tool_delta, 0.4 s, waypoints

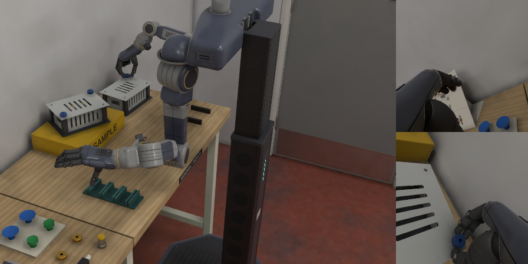R -277 1055 2130, 1 100 1, -99 1 -15, 22, tips 15 30 124, 24 67 126, 6 66 125, -10 42 56, -22 42 51. L -321 932 1234, -64 77 4, 76 64 -4, 96, tips 15 12 123, 21 -106 124, 4 -106 125, -13 -107 122, -28 -104 102. Base. Camera 2009, 2 54 84, 100 -4 0

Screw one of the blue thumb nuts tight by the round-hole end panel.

R500501500499500405498t500501500i500498500m500500500r500500501l500500500 L500500500 B500500500
